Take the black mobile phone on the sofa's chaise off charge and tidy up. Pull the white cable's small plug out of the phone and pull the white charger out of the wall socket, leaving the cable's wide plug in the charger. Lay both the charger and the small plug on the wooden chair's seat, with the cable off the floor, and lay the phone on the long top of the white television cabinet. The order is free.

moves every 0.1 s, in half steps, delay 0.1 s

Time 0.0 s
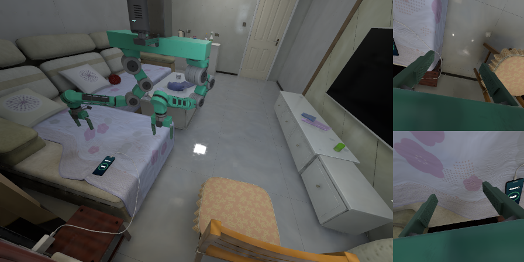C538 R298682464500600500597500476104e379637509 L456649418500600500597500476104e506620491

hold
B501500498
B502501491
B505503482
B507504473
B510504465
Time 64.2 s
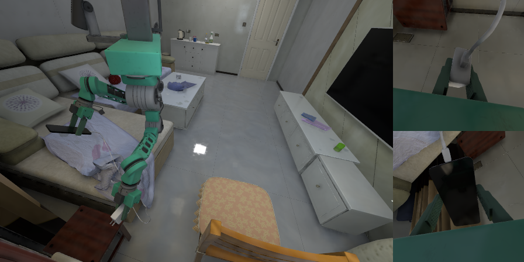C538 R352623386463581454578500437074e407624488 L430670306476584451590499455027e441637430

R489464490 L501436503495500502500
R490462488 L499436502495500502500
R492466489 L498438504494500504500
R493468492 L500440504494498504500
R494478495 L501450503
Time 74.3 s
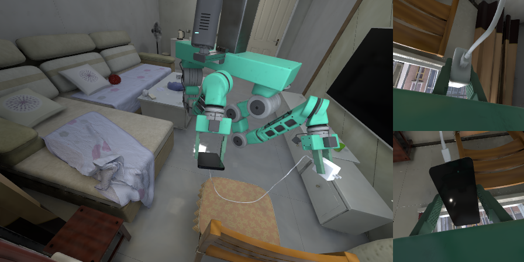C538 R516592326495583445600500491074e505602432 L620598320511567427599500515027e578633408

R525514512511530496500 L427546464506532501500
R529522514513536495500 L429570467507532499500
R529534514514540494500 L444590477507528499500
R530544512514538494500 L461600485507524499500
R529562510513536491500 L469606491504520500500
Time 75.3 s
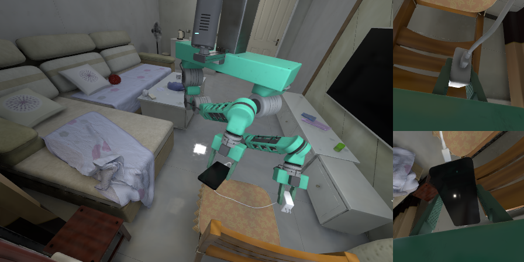C538 R528618330482594472579497439074e512596430 L597643311483575436596498472027e573641425

R513580495507520490500 L474606494505518498500
R513584495509520491500 L476608495505518498500
R513584495509520491500e503532486 L477608493505518498500e500500509
R513582495507518490500 L474608494504518500500
R515582496507518490500 L474606494505518498500
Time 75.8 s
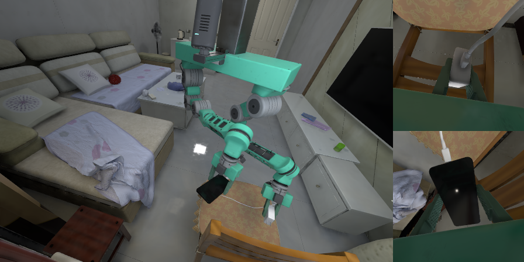C538 R532640329486597482566496425074e513600428 L591671309474578444590499457027e572642430

R515580496506518492500 L476606495504518497500
R516582495506520492500 L477606493504518497500
R516582495507520490500 L479602494505516498500
R514582494509520491500 L482590496505514498500
R514580494507518490500 L486572497503510499500
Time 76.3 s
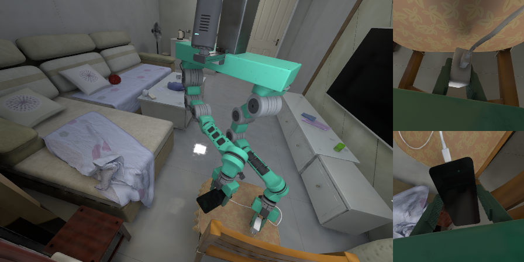C538 R536662328492599491552497415074e513605425 L584699308467581452582500443027e575645428

R514578494507518490500 L492550498
R515580496506518492500e503524477 L496534500500502500500e501500498
R513568497505516494500 L497526501500502500500
R511556496505514494500 L500526500
R506536496503510495500 L501524498
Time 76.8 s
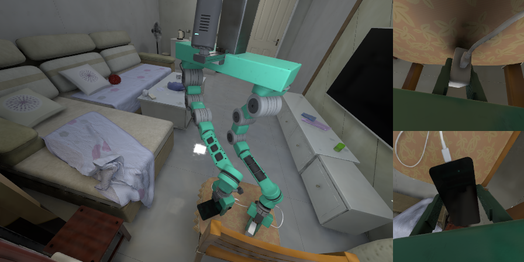C538 R539681327498600498538499408074e514608419 L582710307465582454580500440027e576646426

R504524497502506496500 L501520498
R503510499 L500512500
hold
hold
hold
hold
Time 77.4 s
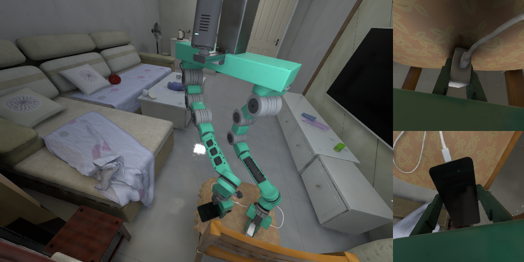C538 R540686327500600500535500406074e514608417 L582714307465582454580500440027e576647426

R500500500
R499500502
R499500502
hold
L500500500
hold
hold
L500502500500500500519
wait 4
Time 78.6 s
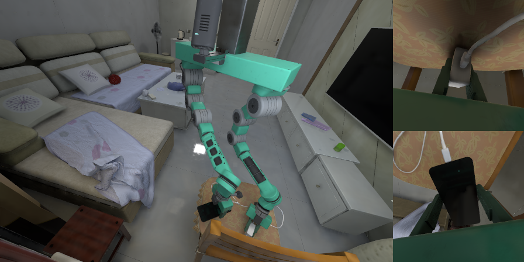C538 R540686327500600500535500406074e514608417 L583714307466582454580500440027e576647426

hold
hold
hold
L500492500
L503482504
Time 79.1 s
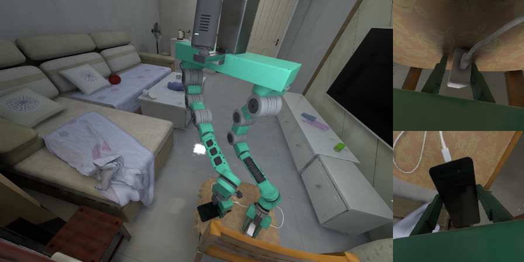C538 R540686327500600500535500406074e514608417 L582714307465582454580500440046e576647426

L505468507
L508452511
L506438514500502500500
L504434520499506502500
L494434535498516504500
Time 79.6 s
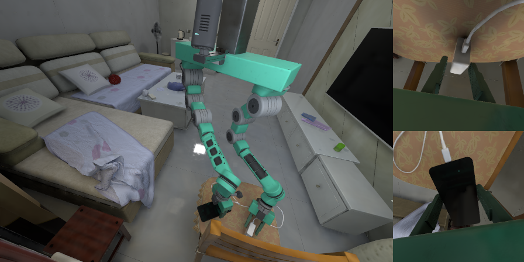C538 R540686327500600500535500406074e514608417 L584704310465582454580500439046e575645428

L479432552495528506500
L467434566493540510500
L459434578492546512500
L455436578492548512500
L452438579491548513500
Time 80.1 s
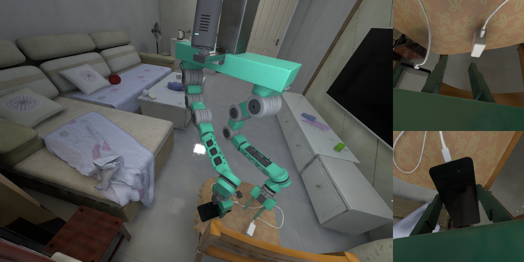C538 R540686327500600500535500406074e514608417 L578687324450577461561500421046e568641433

L449452562492542512500
Re500498500 L445476535496530509500e507500517
L448498510500516504500
L461506498501508503500
L478506496
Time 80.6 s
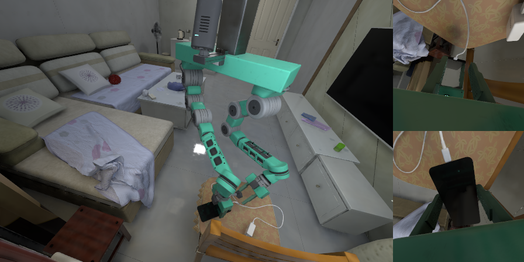C538 R540686327500600500535500406074e514608417 L566678336435571475535500407046e567638438

hold
L498502499
hold
hold
L493506496500500500482
L486514493
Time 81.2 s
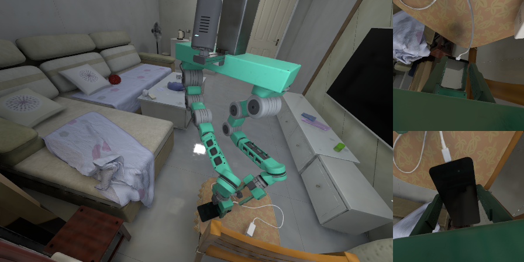C538 R540686327500600500535500406074e514608417 L563679336434571476534500406046e569639438

L481520493
L479522492
L478524491
L476524490
L479522492
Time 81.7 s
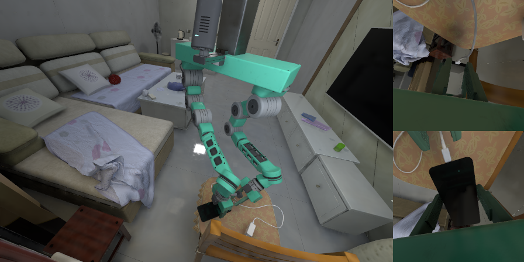C538 R540686327500600500535500406074e514608417 L558684334434571476534500406029e572639439

L483516494
L490510497
hold
hold
hold
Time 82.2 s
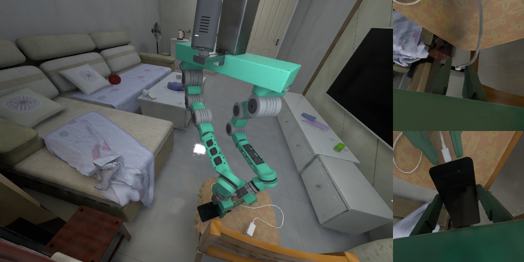C538 R540686327500600500535500406074e514608417 L554687333434571476534500406028e575640440

L501498498501500498472
hold
L500500500
hold
hold
hold
